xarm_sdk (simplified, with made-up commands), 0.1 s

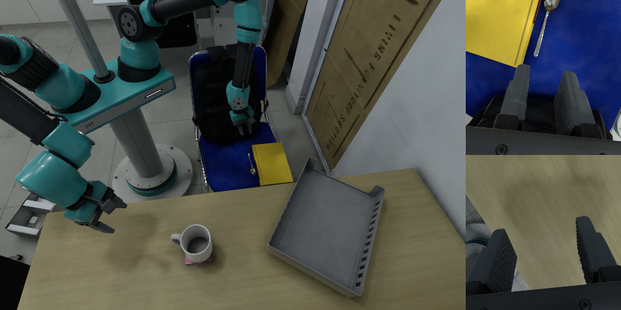R 628 -254 890, 32 23 -92, 59 -80 1, 58. L 499 356 665, 36 -2 -93, -43 -89 -15, 27. Camera 1015 -188 1509, -43 39 -81, 66 75 1
right.set_servo_cartesian([628.4, -254.1, 890.1, 179.6, -23.2, 36.6])
right.set_gripper_position(528)
left.set_servo_cartesian([499.4, 355.5, 664.8, -170.9, -19.1, -28.9])
left.set_gripper_position(244)

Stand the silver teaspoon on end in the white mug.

right.set_servo_cartesian([628.2, -254.0, 890.1, 179.7, -23.3, 36.6])
left.set_servo_cartesian([515.2, 356.9, 606.6, -170.6, -20.9, -32.4])
left.set_gripper_position(189)
